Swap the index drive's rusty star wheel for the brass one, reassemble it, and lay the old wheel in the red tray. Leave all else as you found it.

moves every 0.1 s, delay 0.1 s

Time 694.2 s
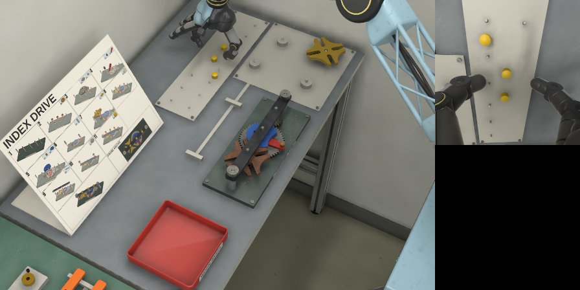C551 R497832613494600503413493550088t500446676i530624657m500557678r470625656e583725538

Rm500524498
Rt500487497
Rm500503499
Rt500499499m500500499
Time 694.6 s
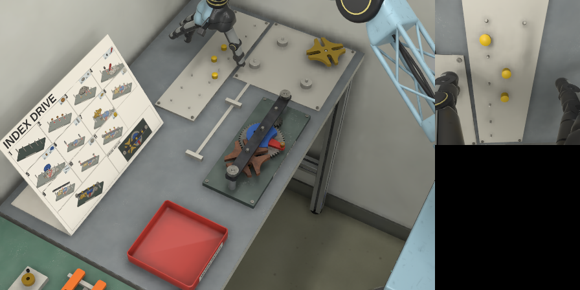C551 R497832613494600503413493550153t500408676i530624657m500590678r470625657e583725538

R505497495t500503500m500496500
R512493487t500507499m500493500
R520487479t500509499m500491500e521468492
R527484471t500510499m500490500e527460488
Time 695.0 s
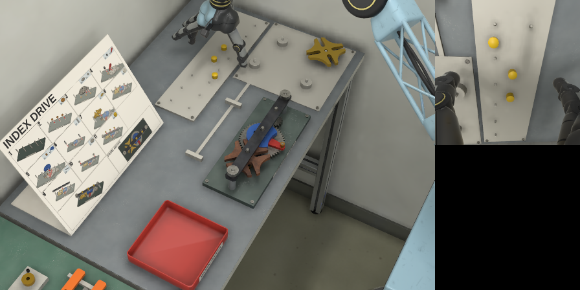C551 R501830609494600504413493550147t500413676i530624657m500584678r470625657e585720537

R532482466500503500500t500510500m500490500
R535479461499508499500t500508500m500489500
R537478459498512498500t500507500m500489500
R538479459498514498500t500506500m500489500
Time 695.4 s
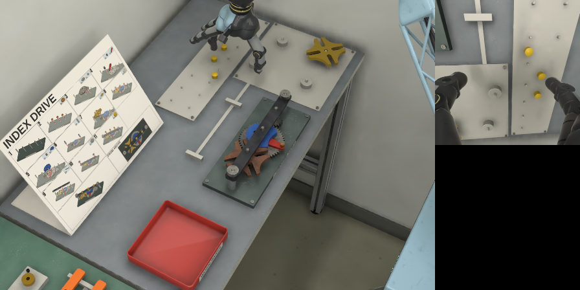C551 R517821591495600504419493558120t500425676i530624657m500569678r470625657e599696525

R538481460498514498500t500507500m500489500
R537484459498514498500t500507500m500489500
R535490461498513498500t500508500m500489500e520472472
R533495465498512499500t500509500m500489500e518477476
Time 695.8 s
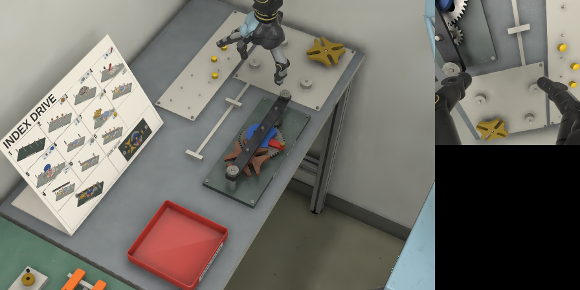C551 R531815576497600504431495572102t500432676i530624657m500557678r470625657e605682513

R529499470497510499500t500509500m500488500
R523500474498509499500t500509500m500488500
R519503479498506499500t500509500m500488500
R515505485499503499500t500509500m500495500
